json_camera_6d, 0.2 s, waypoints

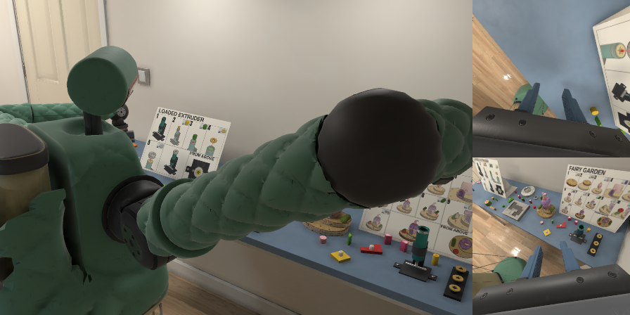R 424 48 1021, -10 39 92, 99 -3 12, 35. L -486 8 1878, 6 97 22, 97 -11 23, 45. Base. Camera 795, 2 -93 -36
{"right": {"position": [0.424, 0.048, 1.021], "rotation": [-0.069, -0.922, 0.382, 0.993, -0.027, 0.116], "gripper": 0.035}, "left": {"position": [-0.486, 0.008, 1.878], "rotation": [-0.247, -0.203, 0.948, 0.967, -0.110, 0.229], "gripper": 0.045}, "base": [0.000, 0.000, 0.000]}

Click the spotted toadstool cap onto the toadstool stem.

{"right": {"position": [0.424, 0.048, 1.021], "rotation": [-0.069, -0.922, 0.382, 0.993, -0.026, 0.117], "gripper": 0.035}, "left": {"position": [-0.536, 0.000, 1.904], "rotation": [-0.233, -0.247, 0.941, 0.972, -0.093, 0.216], "gripper": 0.045}, "base": [0.000, 0.000, 0.000]}
